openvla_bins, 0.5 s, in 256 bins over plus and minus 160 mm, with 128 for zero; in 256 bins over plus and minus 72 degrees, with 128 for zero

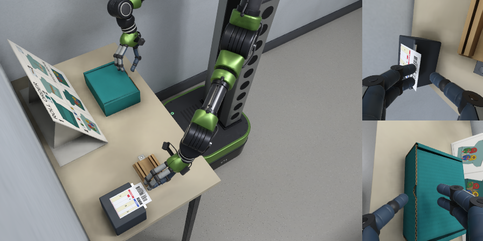R -221 -216 1422, -16 96 23, -64 8 -76, 44, tips 0 -31 145, 12 30 147, -12 30 146. L -96 211 1152, -76 64 13, 36 24 90, 22, tips 0 20 146, 12 -19 147, -12 -19 146. Base. Camera 1152, 6 -57 -82

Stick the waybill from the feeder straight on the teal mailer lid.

128 128 128 128 128 128 90 128 128 128 128 128 128 128 128 128 128 129 128 127 128 128 43 128 128 128 128 128 128 128 128 128 128 128 128
